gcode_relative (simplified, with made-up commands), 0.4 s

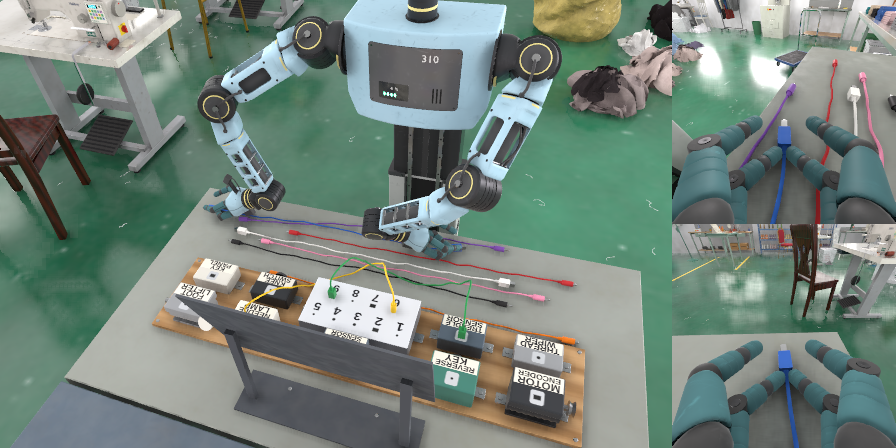R 159 -582 27, -3 -91 -41, -100 3 0, 43, tips 18 -29 130, 19 30 131, -19 12 131, -19 -6 128. L 125 116 27, -33 84 -42, 93 36 0, 44, tips 19 30 131, 19 -30 131, -19 -9 129, -19 9 130. Base. Camera 1119 225 1085, -65 -29 -70, -33 94 -7

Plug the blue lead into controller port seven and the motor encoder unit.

T1 G91 G1 X1.4 Y13.8 Z13.6 A1.1 B0.2 C0.0 S43.3
T2 G91 G1 X4.7 Y-9.3 Z12.4 A-1.3 B-0.5 C-0.5 S43.9
